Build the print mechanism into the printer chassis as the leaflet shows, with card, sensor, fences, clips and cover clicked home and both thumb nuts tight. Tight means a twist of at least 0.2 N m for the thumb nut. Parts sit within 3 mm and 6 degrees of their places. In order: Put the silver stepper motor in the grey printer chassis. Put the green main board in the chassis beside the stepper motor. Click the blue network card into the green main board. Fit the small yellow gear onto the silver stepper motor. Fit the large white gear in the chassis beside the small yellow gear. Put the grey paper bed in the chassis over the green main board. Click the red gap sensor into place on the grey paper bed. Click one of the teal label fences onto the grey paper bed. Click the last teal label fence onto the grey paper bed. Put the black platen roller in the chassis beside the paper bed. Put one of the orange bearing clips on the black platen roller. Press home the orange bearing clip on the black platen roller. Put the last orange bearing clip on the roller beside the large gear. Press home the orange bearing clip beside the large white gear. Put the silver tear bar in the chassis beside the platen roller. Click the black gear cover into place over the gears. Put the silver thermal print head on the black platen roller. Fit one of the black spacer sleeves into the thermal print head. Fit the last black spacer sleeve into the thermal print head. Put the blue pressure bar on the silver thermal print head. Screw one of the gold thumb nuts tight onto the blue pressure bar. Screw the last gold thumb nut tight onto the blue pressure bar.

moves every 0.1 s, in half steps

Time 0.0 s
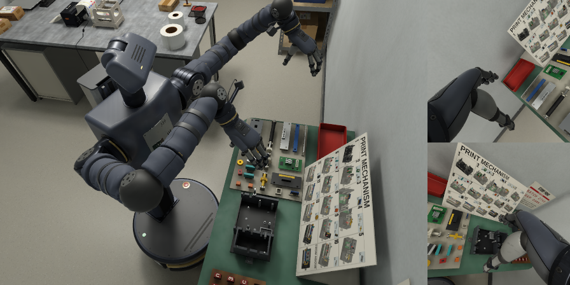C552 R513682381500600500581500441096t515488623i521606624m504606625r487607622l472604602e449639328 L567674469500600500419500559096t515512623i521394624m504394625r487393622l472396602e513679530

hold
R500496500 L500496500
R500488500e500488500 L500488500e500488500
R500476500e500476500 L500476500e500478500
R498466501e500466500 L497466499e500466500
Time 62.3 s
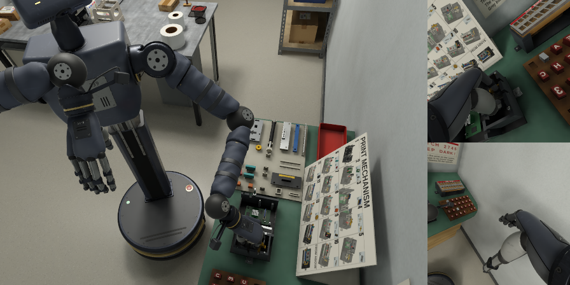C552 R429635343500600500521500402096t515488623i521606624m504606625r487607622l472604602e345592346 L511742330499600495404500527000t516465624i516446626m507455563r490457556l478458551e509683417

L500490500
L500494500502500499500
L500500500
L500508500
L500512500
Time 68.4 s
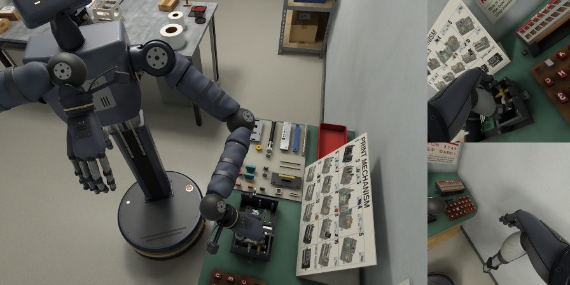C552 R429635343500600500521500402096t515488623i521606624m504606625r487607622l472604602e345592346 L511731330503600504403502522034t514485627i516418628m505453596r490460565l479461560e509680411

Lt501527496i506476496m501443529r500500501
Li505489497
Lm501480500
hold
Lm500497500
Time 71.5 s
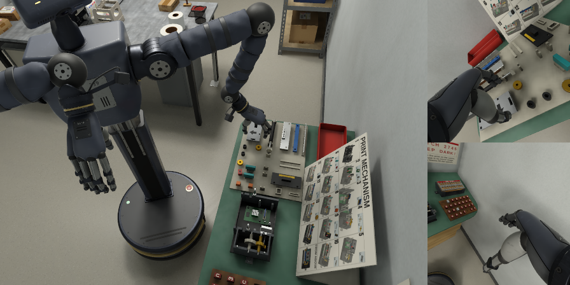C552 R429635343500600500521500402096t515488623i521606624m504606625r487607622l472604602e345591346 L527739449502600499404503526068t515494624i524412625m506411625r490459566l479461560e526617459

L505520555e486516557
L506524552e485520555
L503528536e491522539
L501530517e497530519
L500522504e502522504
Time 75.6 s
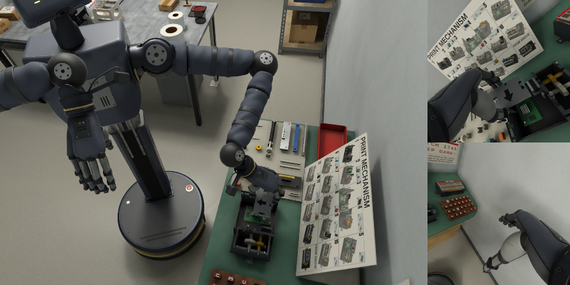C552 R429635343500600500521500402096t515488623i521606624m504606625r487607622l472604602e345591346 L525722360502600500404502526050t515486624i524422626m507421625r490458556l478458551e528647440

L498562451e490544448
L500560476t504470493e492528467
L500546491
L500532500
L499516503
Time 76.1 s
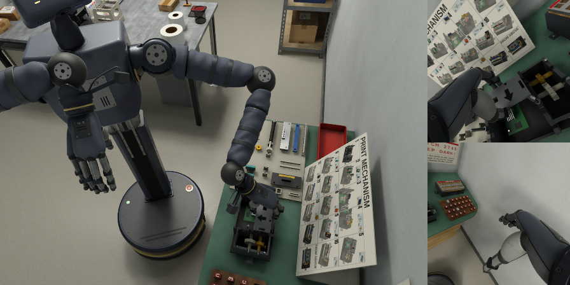C552 R429635343500600500521500402096t515488623i521606624m504606625r487607622l472604602e345591346 L525735355503600499404503526050t517486624i524421626m507421625r490458556l478458551e526655431

hold
hold
L501500502498500501500
L502502504496502502500
L502504504496504502500
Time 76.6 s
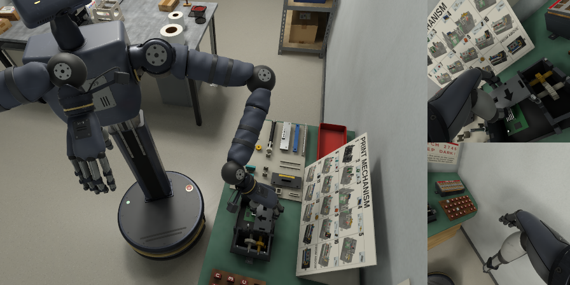C552 R429635343500600500521500402096t515488623i521606624m504606625r487607622l472604602e345591346 L525735355502600498404503527050t517486624i524421626m507421625r490458556l478458551e526655432

L501508502
L501510502
L500510500
L499510498t501470494i498516497
L498510501
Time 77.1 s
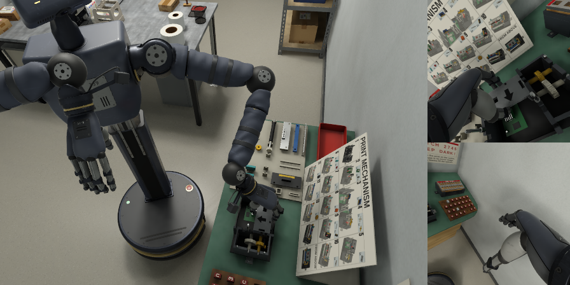C552 R429635343500600500521500402096t515488623i521606624m504606625r487607622l472604602e345591346 L525738355502600497404502528050t517486624i524421626m507421625r490458556l478458551e526655433

L498510501
L500508500
hold
hold
hold
Lt501480497i499510499m499509498
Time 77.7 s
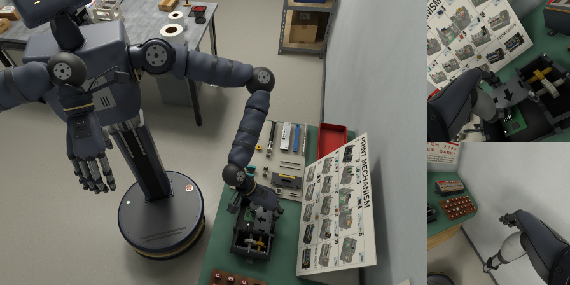C552 R429635343500600500521500402096t515488623i521606624m504606625r487607622l472604602e345591346 L525739355502600497404502528050t516487625i524422625m507422625r490458556l478458551e526656432

L501502502500498500500t500495500i500502500m500502500
Lt500501500i500499500m500499500
L498502501500500500500t500502500i500498500m500498500
L498498501t500503500i500496500m500496500
L500492500t500505500i500495500m500495500r500500501l500500501
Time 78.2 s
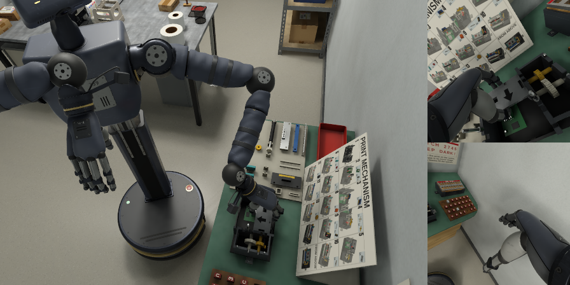C552 R429635343500600500521500402096t515488623i521606624m504606625r487607622l472604602e345591346 L525739355502600497404502527056t516490625i524419626m506419625r490458556l478458551e526656432

L500482500t500505500i500493500m500493500r500500503l500502504
L500476500t499503500i500496500m500496500r500501503l500501503
L500484500t499500500r500502507l501502505
Li500501500l500500503
Lr500500504l500500503
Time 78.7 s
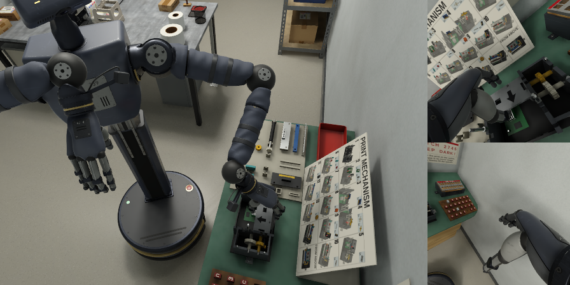C552 R429635343500600500521500402096t515488623i521606624m504606625r487607622l472604602e345591346 L525735355502600497404502527065t515493625i524413626m506413625r490460564l478460557e526655433

Lr500500502l500500502
L500496500500502500500t500497500i500504500m500504500r500500502l501501503
L499480503500504500500t500489500i500511500m500512500
L497462508500510500500i500512500m500512500
L494446520502532499500t500490500i500512500m500512500
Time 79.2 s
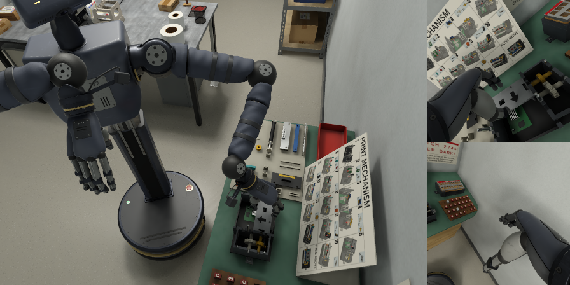C552 R429635343500600500521500402096t515488623i521606624m504606625r487607622l472604602e345591346 L525731356502600497405502531047t515485625i524423626m506423626r490460566l479461560e527652435

L489440534502554499500t500490500i500506500m500506500
L485448544499570498500i500506500m500506500
L481462550499580498500t500496500
L482474552500586500500t500498499m500503499
L484484551500584500500m500501500
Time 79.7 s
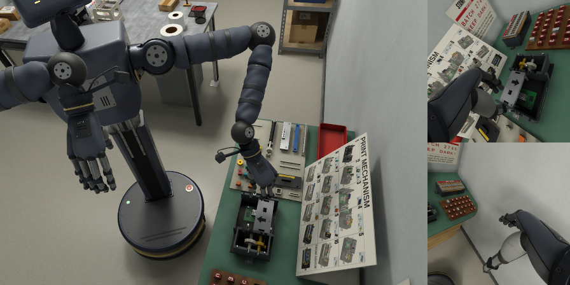C552 R429635344500600500521500402096t515488623i521606624m504606625r487607622l472604602e345591346 L521719369501600497451504587029t516475624i524432626m506432625r490460566l479461560e528632457

L483492545498576501500
L485498540499566503500e487452530
L489498534501556502500e491460509
L495498522498540501500
L496502515498524501500
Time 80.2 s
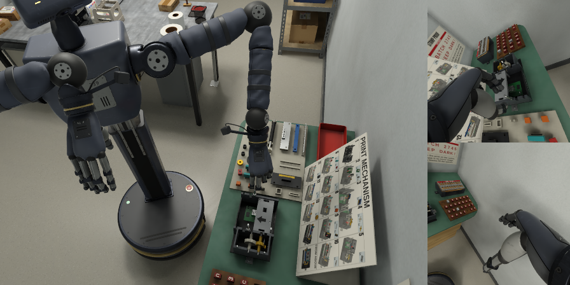C552 R429635343500600500521500402096t515488623i521606624m504606625r487607622l472604602e345592346 L518718377499600496498504600028t516475624i524432626m506432626r490460566l479461560e525619464

L495502513500518500500e499468478
L502500510499516498500
L504500509499516498500e498448446
L493502510500518500500e497450440
L488504512501520502500e495464450
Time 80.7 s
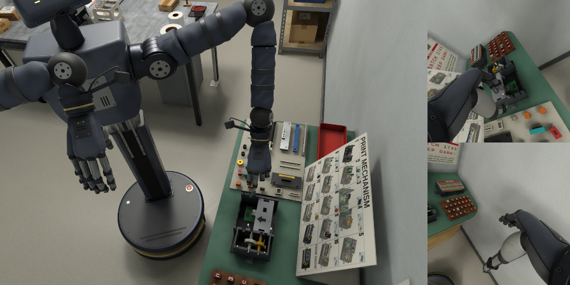C552 R429635343500600500521500402096t515488623i521606624m504606625r487607622l472604602e345591346 L517718380499600496514505599028t516475624i524432626m506432626r490460566l479461560e524607453

L492504512501520502500e495476465
L495502513501520502500
L493504523500538500500
L487510539499566498500e496482443
L483518549500580500500e500496441
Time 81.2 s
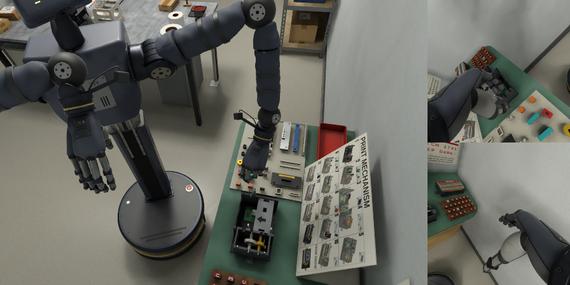C552 R429635343500600500521500402096t515488623i521606624m504606625r487607622l472604602e345591346 L514720387498600496554505584028t516475624i524432626m506432626r490460566l479461560e523602441

L482522552499584503500
L482528552499586503500
L484534551500586500500
L484546551500582500500
L484560547500580500500e508552448
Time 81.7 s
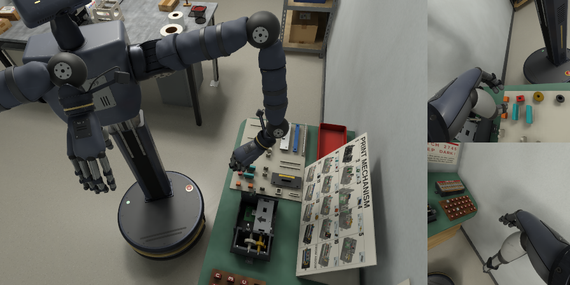C552 R429635343500600500521500402096t515488623i521606624m504606625r487607622l472604602e345591346 L509730401494600499598506520028t516475624i524432626m506432626r490460566l479461560e525608428

L487568534501560502500e507562453
L493568519501534502500e507564466
L498556510500516500500
L498542505e510544513
L499524503e510528528
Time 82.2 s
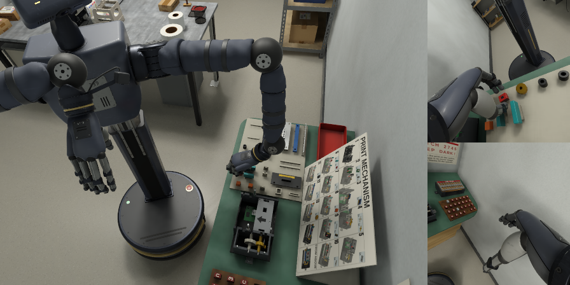C552 R429635343500600500521500402096t515488623i521606624m504606625r487607622l472604602e345591346 L507745405494600501600506495028t516475624i524432626m506432626r490460566l479461560e527623422

L501508502e506514517
hold
hold
L498500496i500503500m500502500
L498500496497498499500t499497501i500506500m500506500
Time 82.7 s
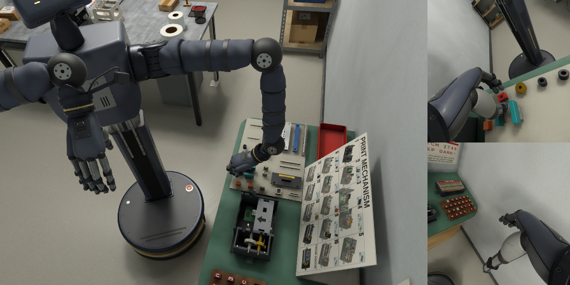C552 R429635343500600500521500402096t515488623i521606624m504606625r487607622l472604602e345591346 L508745405494600500600506495027t515475624i524433626m506433626r490460566l479461560e527625424

Li500506500
L498500501500500500500t500496501i500506500m500506500
Lt500494500i500506500m500506500
Lt500494500i500506500m500506500
Lt500494500i500506500m500506500
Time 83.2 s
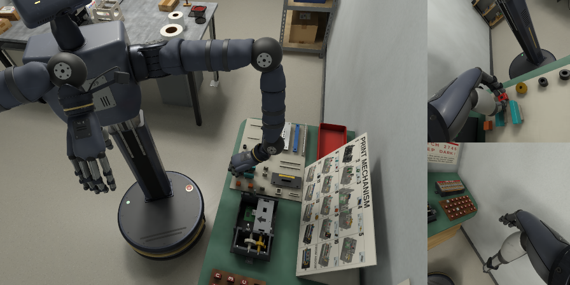C552 R429635343500600500521500402096t515488623i521606624m504606625r487607622l472604602e345591346 L507745405494600500600506496013t515470625i524442626m506441626r490460566l479461560e527625424

L500498500t500493498i499504498m500503498
L501492502t502481493i498509496m499508495r500500498l500500498
L501486502t503470487i497513494m499513492r500500497
L500478500t504468486i497515494m499514493l501500497
L499468498500498500500i496516494m499515493r500500497l501499497
